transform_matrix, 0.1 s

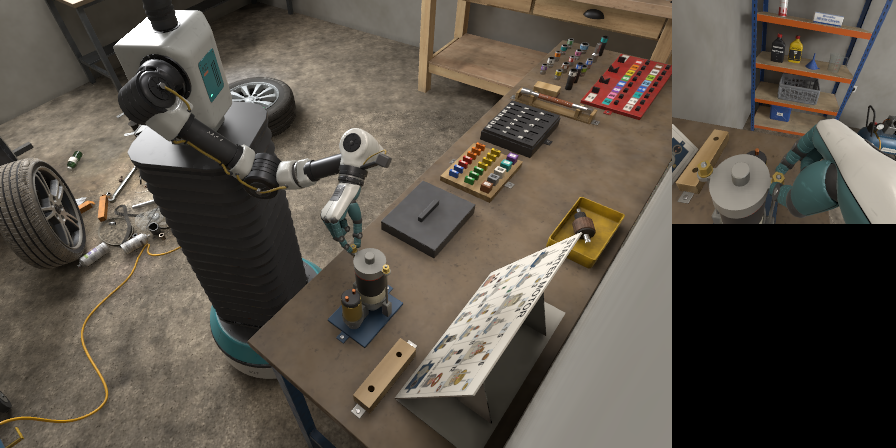R 493 -312 202, 32 -39 -86, -61 -78 12, 2, tips 14 35 124, 16 58 126, 6 45 63, -10 43 56, -22 42 51. Base. Camera 684 -927 970, -23 64 -73, 97 24 -10
matrix: 0.723 -0.610 0.323 0.493 -0.487 -0.783 -0.387 -0.312 0.489 0.122 -0.864 0.202; gripper: 0.002; thumb: 0.014 0.035 0.124; index: 0.016 0.058 0.126; middle: 0.006 0.045 0.063; ring: -0.010 0.043 0.056; little: -0.022 0.042 0.051
base: 0.000 0.000 0.000

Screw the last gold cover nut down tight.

matrix: 0.843 -0.433 0.319 0.493 -0.350 -0.892 -0.285 -0.314 0.408 0.129 -0.904 0.203; gripper: 0.003; thumb: 0.014 0.032 0.124; index: 0.016 0.060 0.126; middle: 0.006 0.045 0.062; ring: -0.011 0.043 0.056; little: -0.021 0.041 0.051
